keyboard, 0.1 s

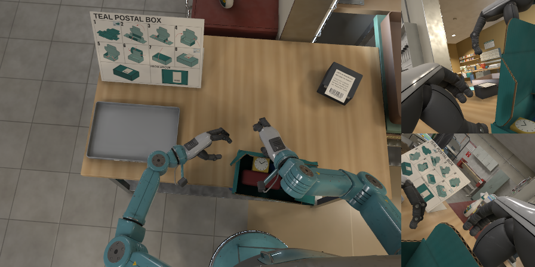R 187 1011 309, -9 94 33, -27 -34 90, 51, tips 15 14 124, 21 80 126, 4 80 125. L 78 1105 306, 77 63 2, -45 56 -70, 49, tips 16 -14 124, 21 -78 125, 4 -79 125. Base. Camera 1249, 0 95 31, 100 0 0

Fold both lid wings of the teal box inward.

R> d1 w5 L> a9 r3 s4
